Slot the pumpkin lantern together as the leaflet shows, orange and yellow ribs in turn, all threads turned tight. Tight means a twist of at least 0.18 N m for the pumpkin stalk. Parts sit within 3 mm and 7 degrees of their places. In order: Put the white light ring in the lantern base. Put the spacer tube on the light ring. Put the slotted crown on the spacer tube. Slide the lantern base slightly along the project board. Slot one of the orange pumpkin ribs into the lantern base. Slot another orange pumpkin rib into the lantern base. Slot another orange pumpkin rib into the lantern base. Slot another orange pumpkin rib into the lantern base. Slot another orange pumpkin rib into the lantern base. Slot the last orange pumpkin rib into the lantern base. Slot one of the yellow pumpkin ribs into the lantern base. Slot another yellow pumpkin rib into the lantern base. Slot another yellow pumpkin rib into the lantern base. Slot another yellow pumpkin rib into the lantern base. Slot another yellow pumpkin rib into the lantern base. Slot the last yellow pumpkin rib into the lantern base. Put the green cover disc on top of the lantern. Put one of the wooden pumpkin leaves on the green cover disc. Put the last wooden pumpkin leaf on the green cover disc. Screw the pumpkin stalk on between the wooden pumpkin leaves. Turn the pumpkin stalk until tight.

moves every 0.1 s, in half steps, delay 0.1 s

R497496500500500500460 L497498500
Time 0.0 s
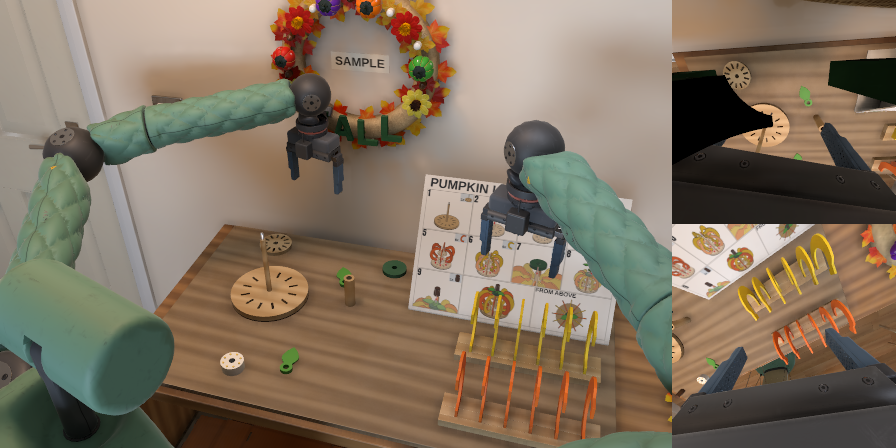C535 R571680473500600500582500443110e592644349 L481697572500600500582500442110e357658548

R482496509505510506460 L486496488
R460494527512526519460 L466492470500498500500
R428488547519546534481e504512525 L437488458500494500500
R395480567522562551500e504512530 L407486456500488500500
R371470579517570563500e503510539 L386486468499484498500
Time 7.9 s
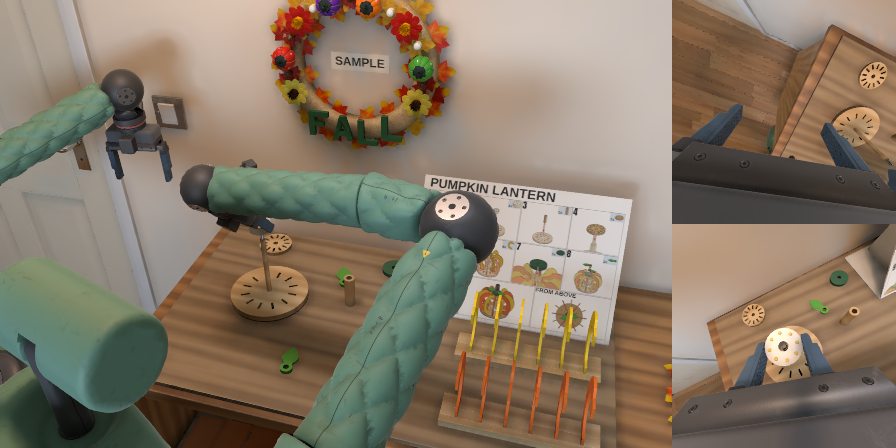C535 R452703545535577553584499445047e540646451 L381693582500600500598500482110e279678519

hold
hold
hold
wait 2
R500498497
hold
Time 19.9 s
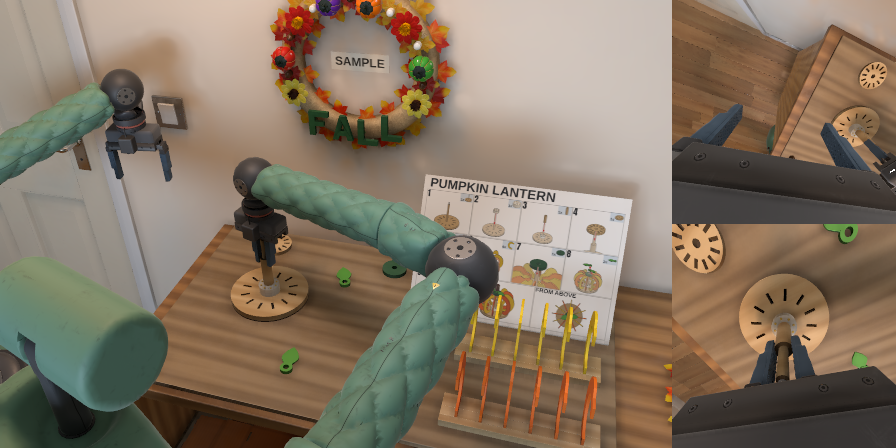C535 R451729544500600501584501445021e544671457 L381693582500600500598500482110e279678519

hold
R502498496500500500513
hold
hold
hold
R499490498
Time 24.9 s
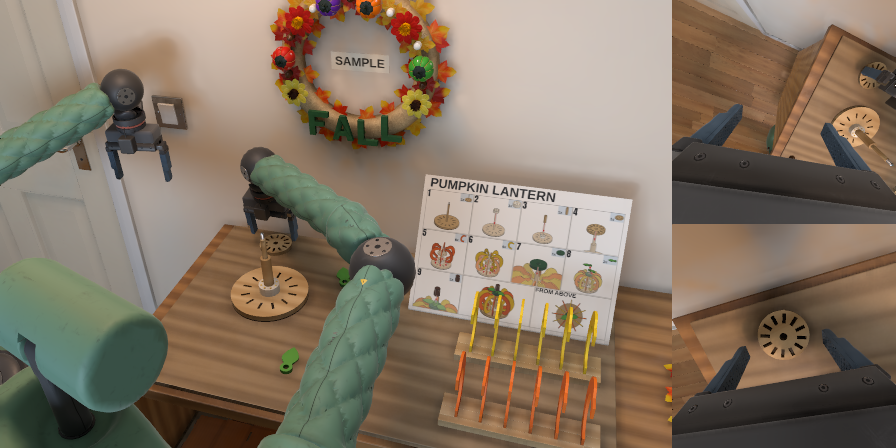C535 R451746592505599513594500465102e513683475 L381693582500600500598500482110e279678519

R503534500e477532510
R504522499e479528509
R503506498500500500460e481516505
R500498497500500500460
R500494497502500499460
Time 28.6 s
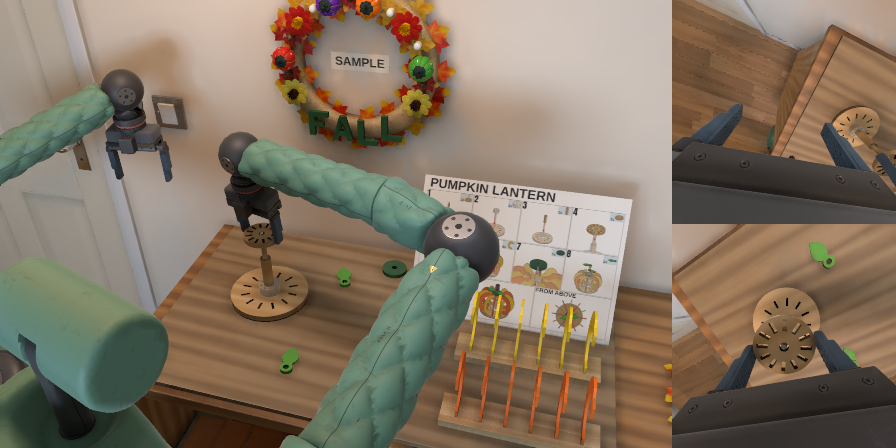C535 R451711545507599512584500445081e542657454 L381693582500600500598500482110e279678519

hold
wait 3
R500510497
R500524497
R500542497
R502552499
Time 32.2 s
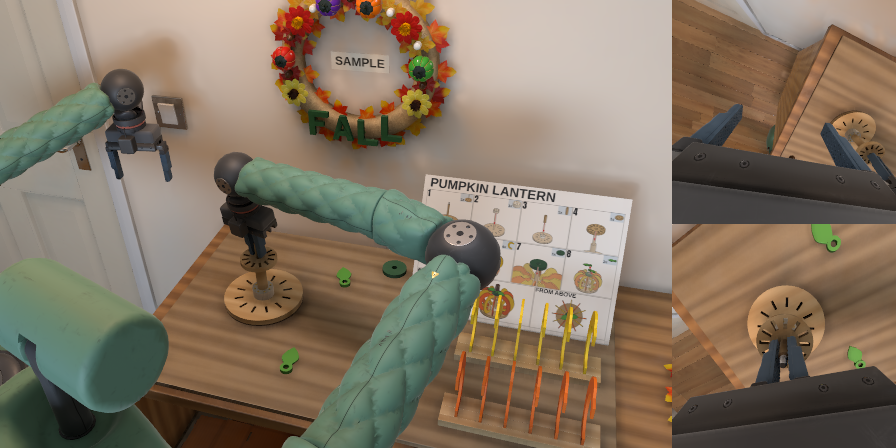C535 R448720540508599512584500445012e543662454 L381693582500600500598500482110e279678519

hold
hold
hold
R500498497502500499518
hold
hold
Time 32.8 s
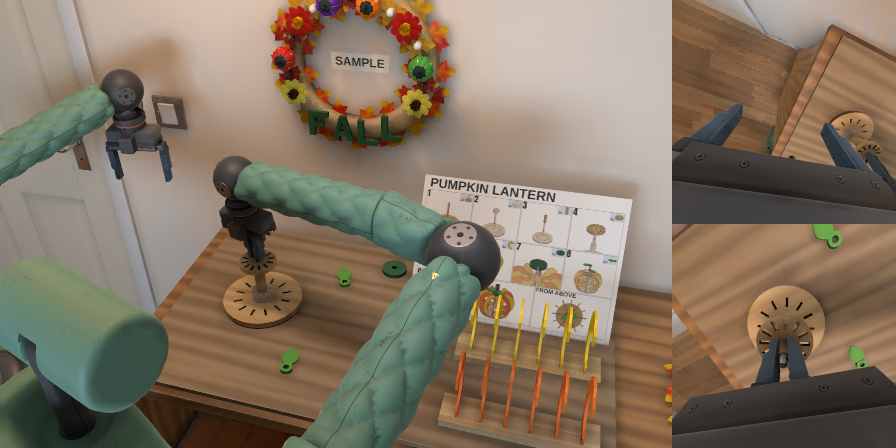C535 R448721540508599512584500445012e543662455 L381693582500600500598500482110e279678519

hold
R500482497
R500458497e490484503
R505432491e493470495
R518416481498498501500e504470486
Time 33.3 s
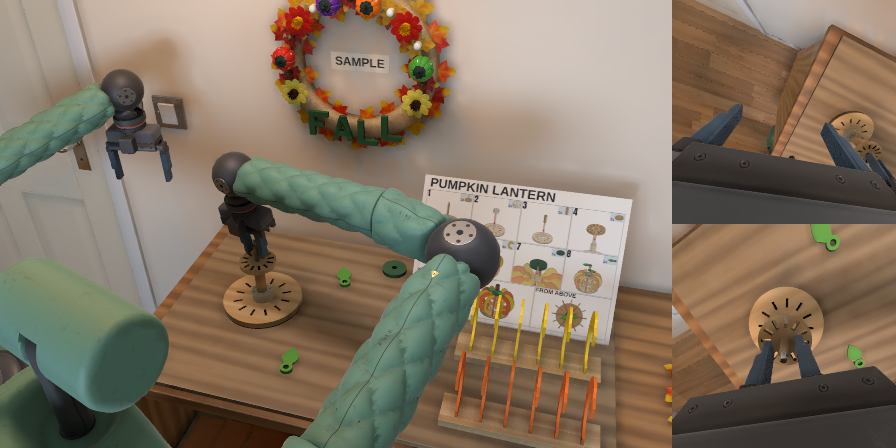C535 R448717540508599512584500445030e543660454 L381693582500600500598500482110e279678519

R540420463497496502500e528478471
R567444440497494502500e556490451
R588462421498494501496e576498432
R594472413497494502500e580504424
R597482410496492501500
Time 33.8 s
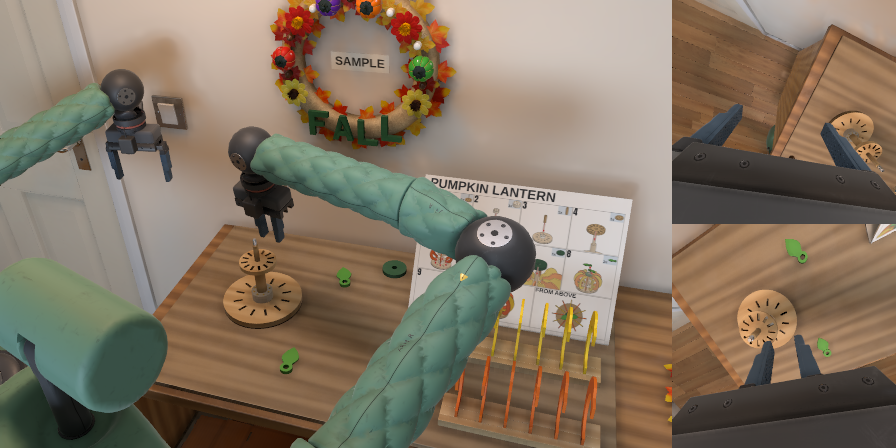C535 R461701528506599511586500448030e555653441 L381693582500600500598500482110e279678519

R597492410496492501500
R599504409494492502500
R597514410494492502500e572530407
R599520412494492502500e567532404
R597518413496494501500e563538402
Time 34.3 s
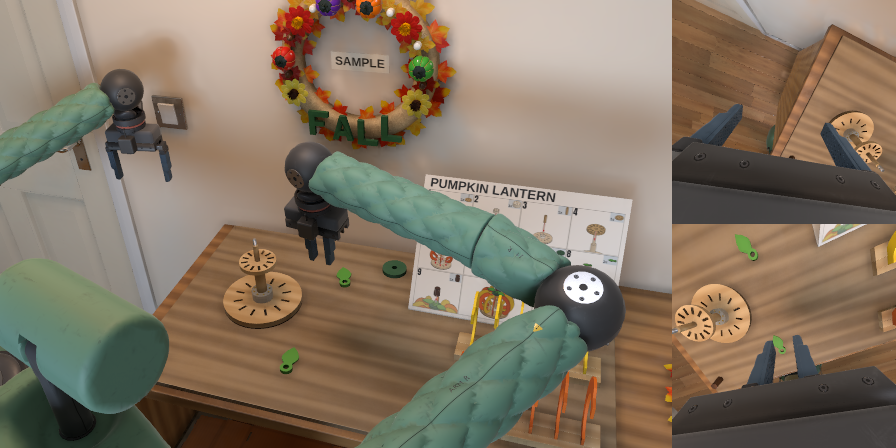C535 R488700504503600508589500455026e578657414 L381693582500600500598500482110e279679519

R600516411496494501500e559540394
R596514412496492501500e551534391
R596512412494492502500e544532388
R597510410494492502500e538534386
R599510412496492501500e531534384
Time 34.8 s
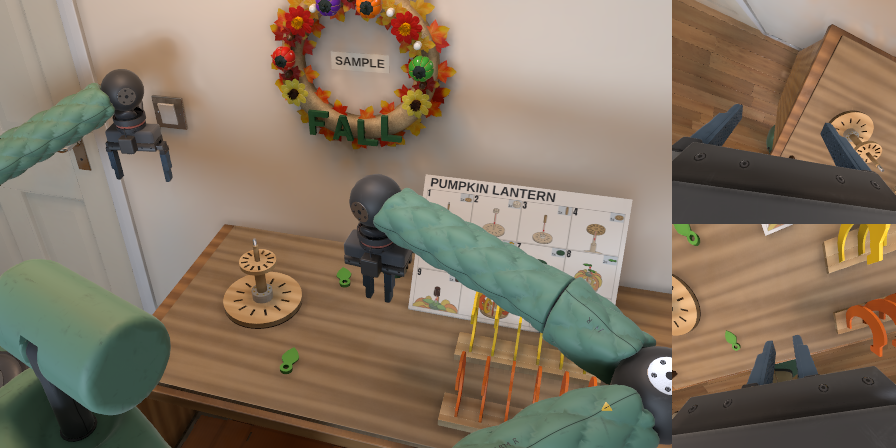C535 R514705481501600504592500461026e594666383 L381693582500600500598500482110e279679519

R597514413496492501500e525536383
R589512419496494501500e517532395
R578510431496494501500e511528410
R559508446e505522432
R545506457499498498500
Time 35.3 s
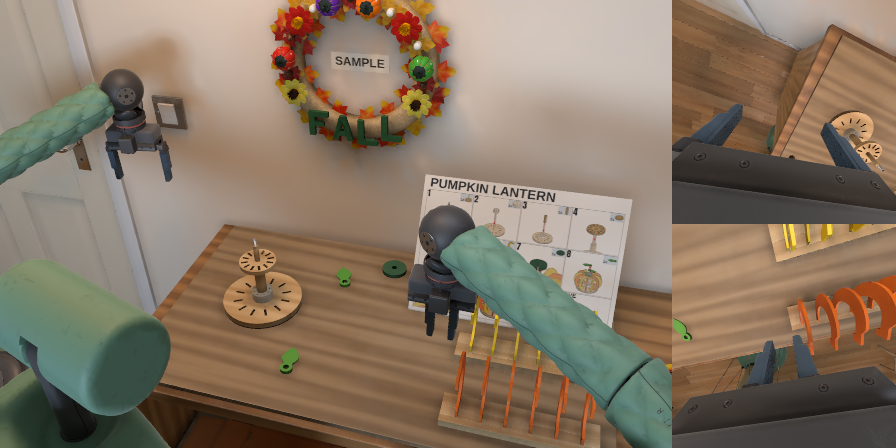C535 R539708459500600501595501468026e600674351 L381693581500600500598500482110e279679519

R529502472
R514500486
hold
hold
hold
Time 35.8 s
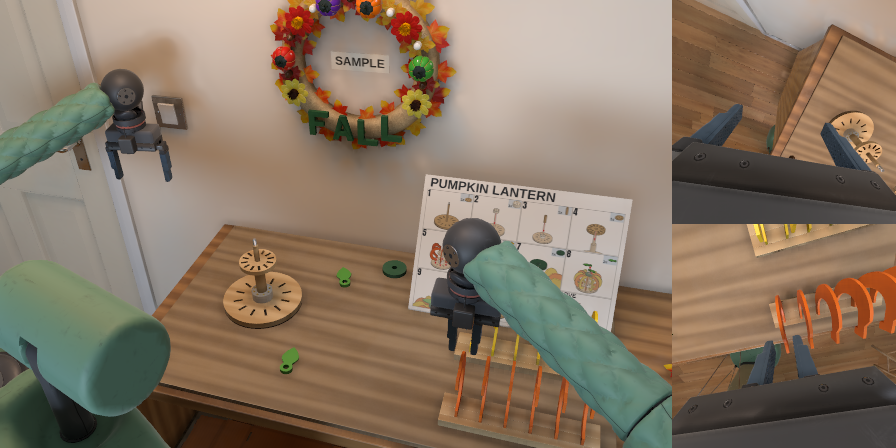C535 R546709453500600500595500469026e600677341 L381693582500600500598500482110e279679519

hold
hold
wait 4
R500498500
hold
hold
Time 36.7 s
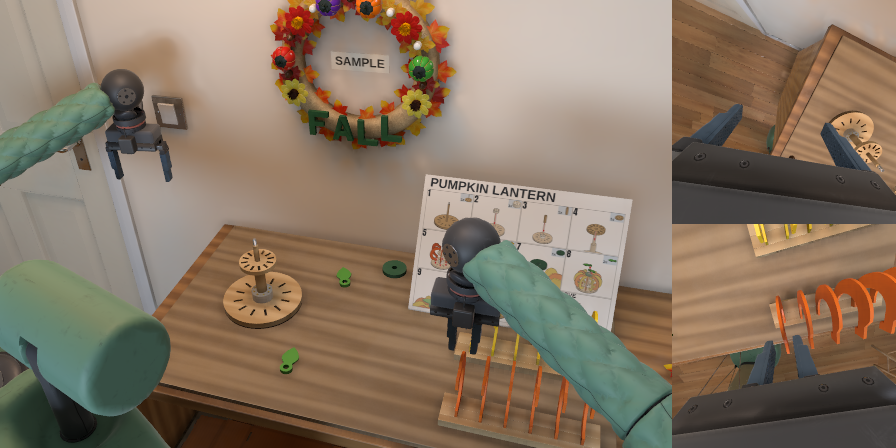C535 R546709454500600500595500469026e600676342 L381693582500600500598500482110e279679519

hold
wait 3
R500524497
R500548497
R500554497
R500544497
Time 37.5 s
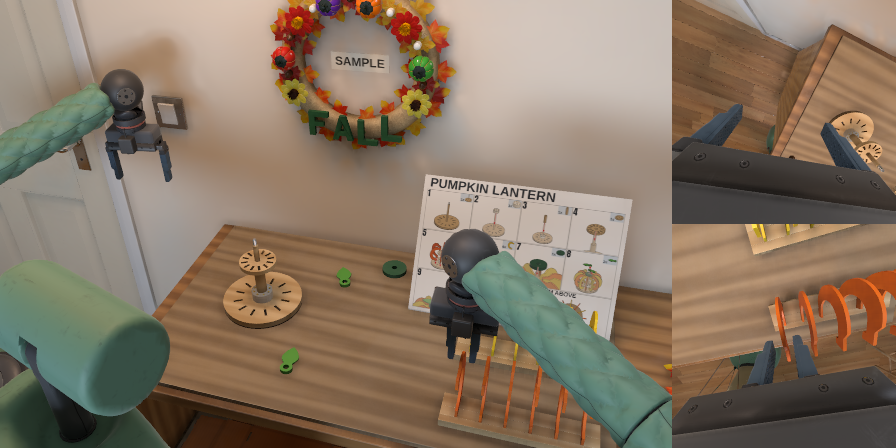C535 R546716454500600500595500469026e601679342 L381693582500600500598500482110e279679519

R500528497
R500512497500502500474
hold
R500498497500500500500
hold
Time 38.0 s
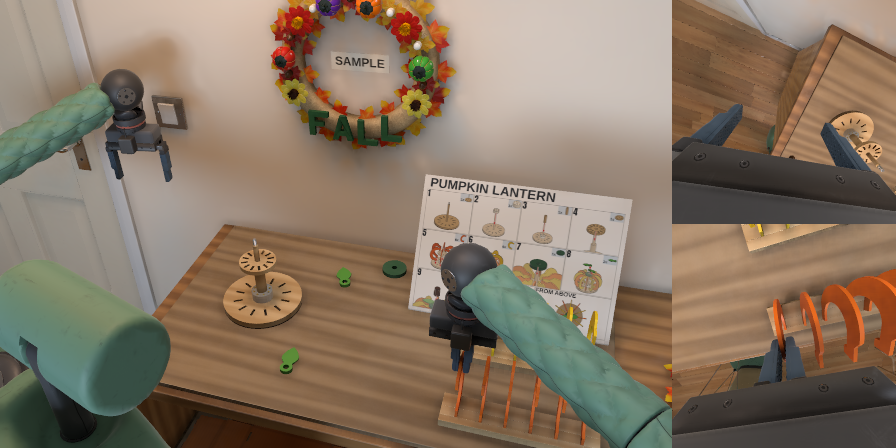C535 R546722454500600500595500468004e601682341 L381693582500600500598500482110e279679519

R500494497
R500472497e499486508
R497448500500498500500e496472518
R476430514500486500500
R450426534500474500500
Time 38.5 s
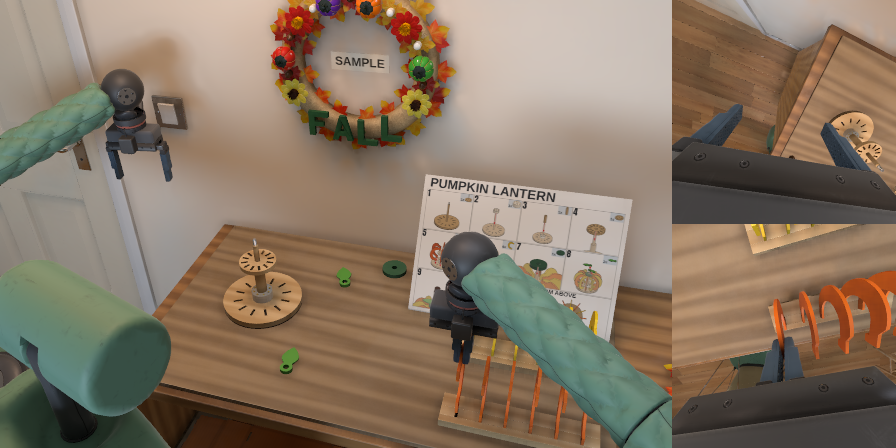C535 R545715454500600500595500470004e601679342 L381693582500600500598500482110e279679519

R427436553500466500500
R411446565500464500500
R402456572500464500500e480464630
R403462571500464500500e472466629
R401466568501462502500e465474630
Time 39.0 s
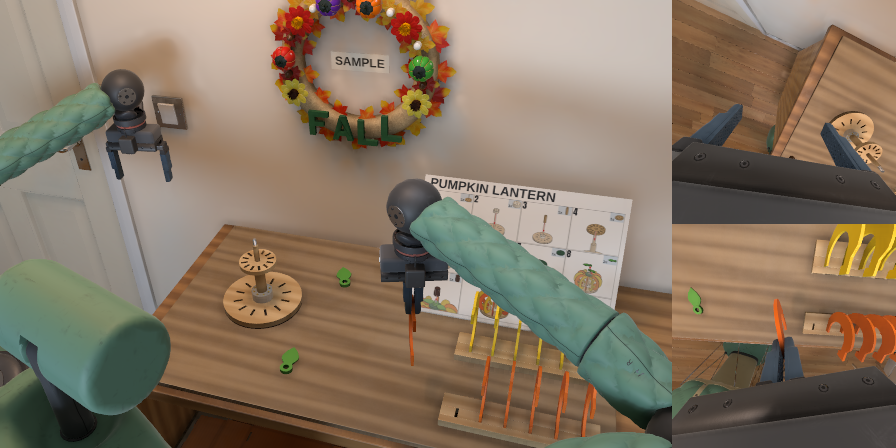C535 R523700471501600499600499501004e598669369 L381694582500600500598500482110e279679519

R401472571501460502500e461480628
R399478575501458502500e452484632
R400484574501458502500e445488627
R400486574503458500500
R400484574502460499500
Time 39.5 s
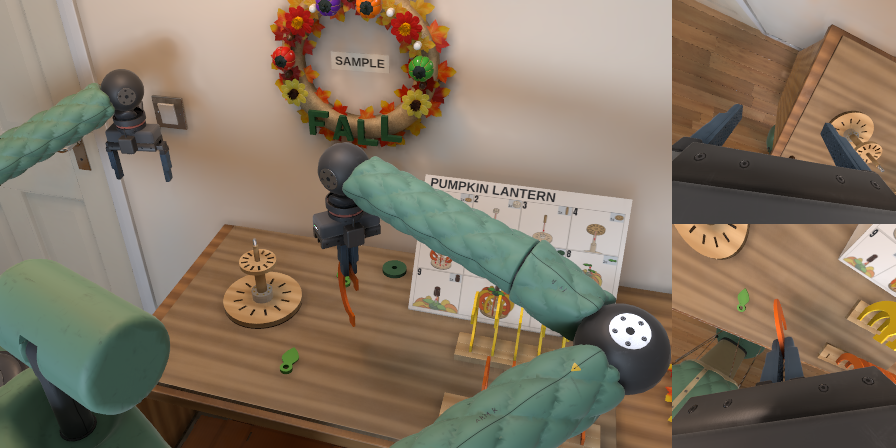C535 R495694492500600499592500539004e586662402 L381693582500600500598500482110e279679519

R399480575500462500500
R401476575501464502500e422492610
R405476573503462500500e418488600
R403476571503460500500e411496601
R400476574501458502500e404498598
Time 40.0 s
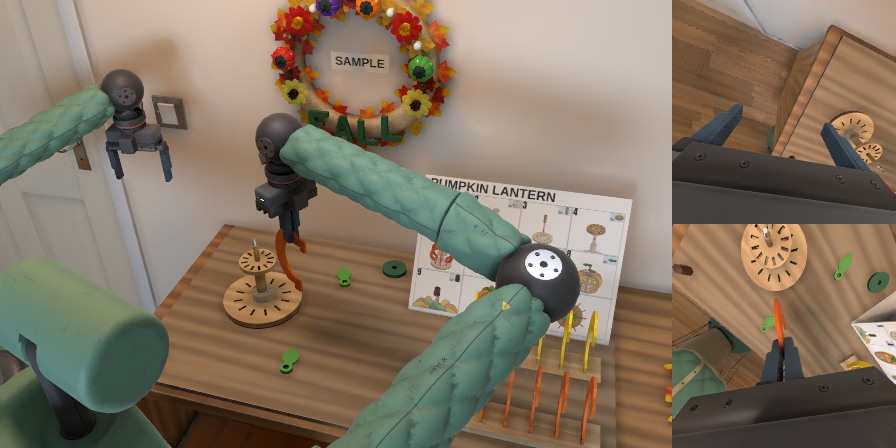C535 R468689513500600500572500570004e566658432 L381693582500600500598500482110e279678519

R399478575500456500500e398496593
R403478577503458500500
R410478576503462500500
R427482565503470500500
R442484556503478500500e420500550
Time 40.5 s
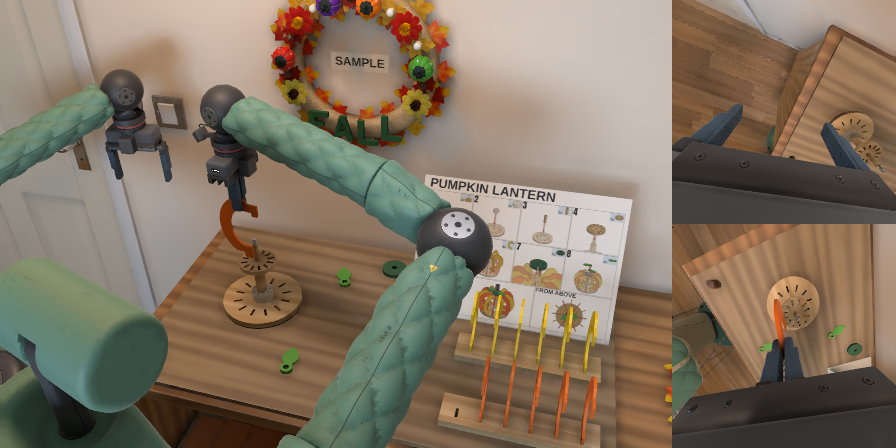C535 R441684535500600499540501591004e540656455 L381693582500600500598500482110e279679519

R459486545501486502500e433496538
R472490532500492500500
R485494517
hold
hold
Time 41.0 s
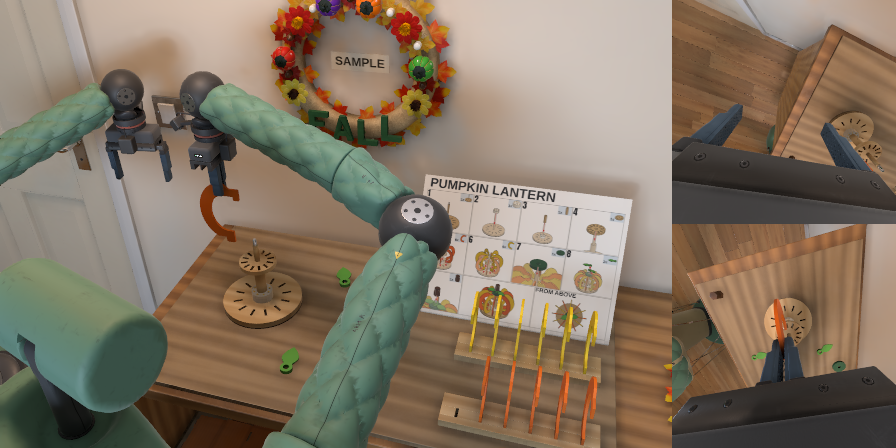C535 R432682544500600499531501595004e525654463 L381693582500600500598500482110e279678519

hold
hold
hold
hold
hold
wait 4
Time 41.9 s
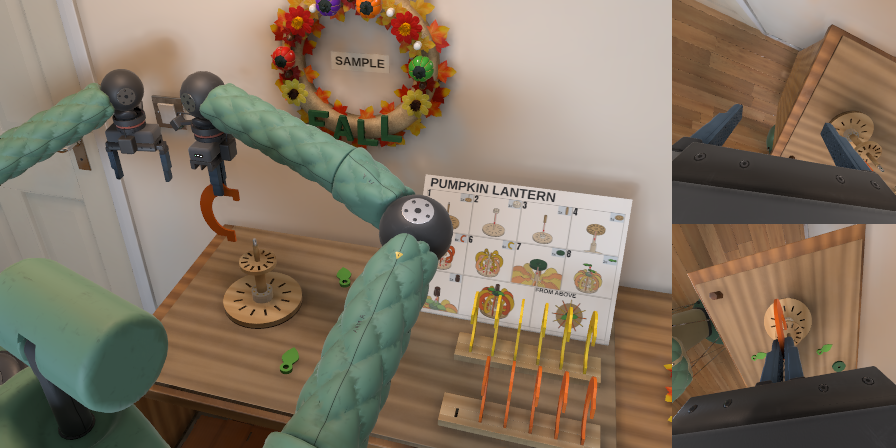C535 R433682544500600500531500595004e526654463 L381693582500600500598500482110e279678519

R502496496
hold
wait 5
R498524497
R496554498501500502500
R497582500
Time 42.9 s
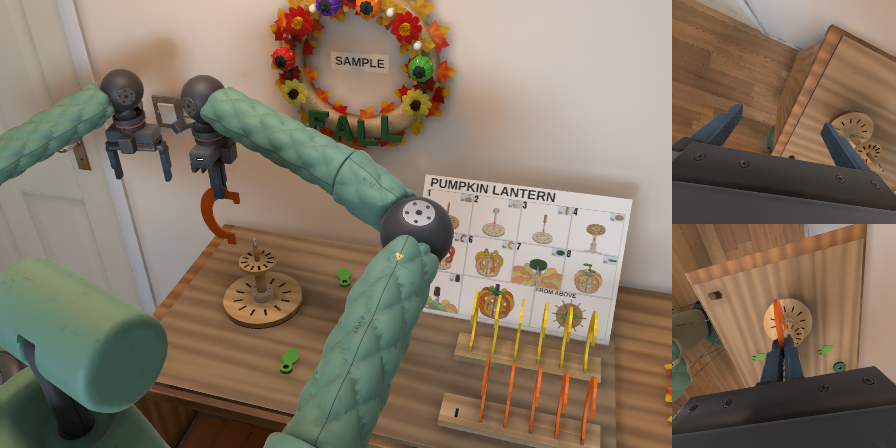C535 R432686544500600500531500595004e526655463 L381693582500600500598500482110e279678519

R502592499e506554513
R502600496e506558513
R499592496e503558513
R499580496e499550511
R500558497
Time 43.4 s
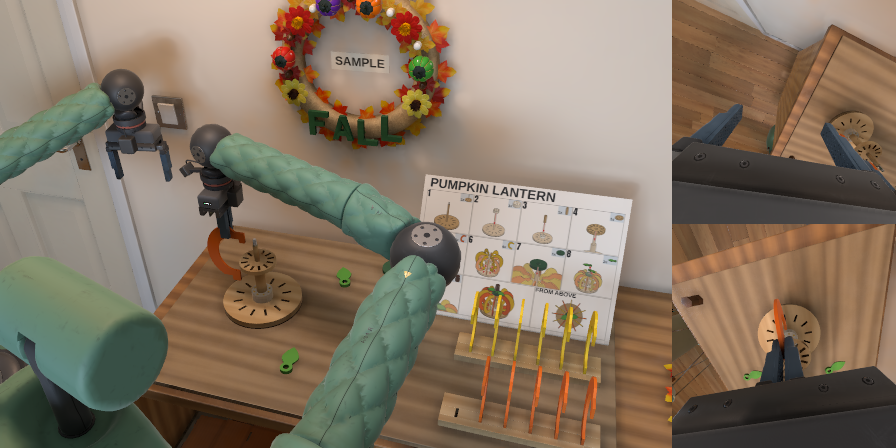C535 R432712544500600500531500595004e530669465 L381693582500600500598500482110e279678519

R500532497
hold
R502496496
hold
hold
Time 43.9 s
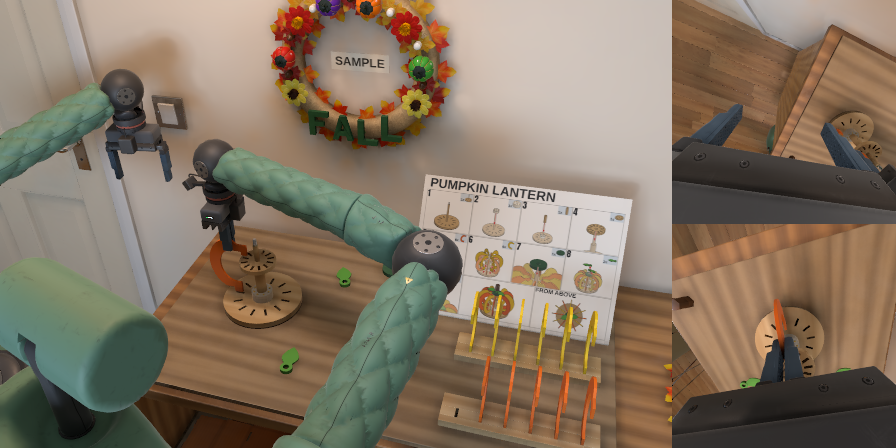C535 R432718544500600500531500595004e531674465 L381693582500600500598500482110e279678519

R500498497
R502502499
R502512499
R500516497
R500512497
R500512497
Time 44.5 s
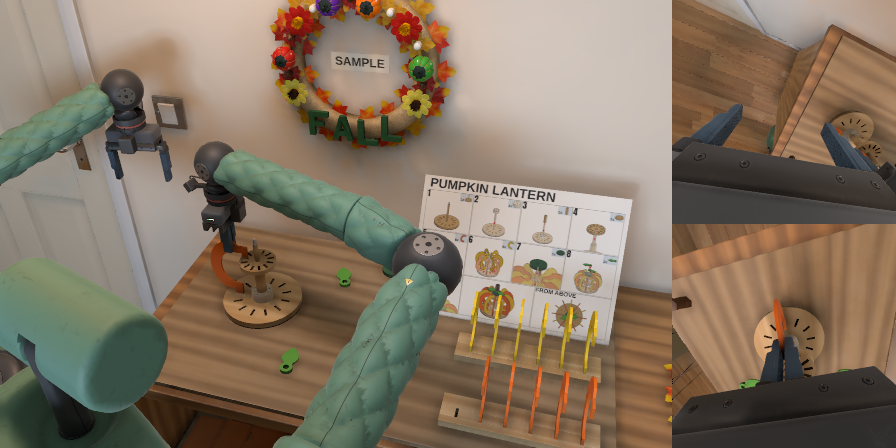C535 R432719545500600500532500595004e531674465 L381693582500600500598500482110e279678519

hold
hold
hold
hold
R499498496
